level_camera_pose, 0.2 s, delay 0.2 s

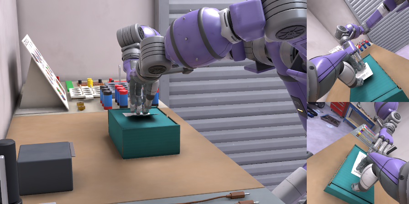R -40 284 1271, -4 100 0, 20 1 -98, 45, tips 15 19 124, 21 80 126, 3 78 126, -13 75 122. L -25 253 1156, -11 94 33, 22 35 -91, 23, tips 15 -27 124, 22 -66 125, 4 -65 125, -13 -66 122. Base. Camera 1197, 0 21 98, 100 1 0
R490571568496600500520501402045t500500500i500500500m500500500r500500500 L494563539489594533522535409023t500500500i500500500m500500500r500500500 B500500500

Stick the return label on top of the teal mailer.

R490573569497600503520504402041i500493500m501498501 L495561533491596528522529407023t500499501m500501499
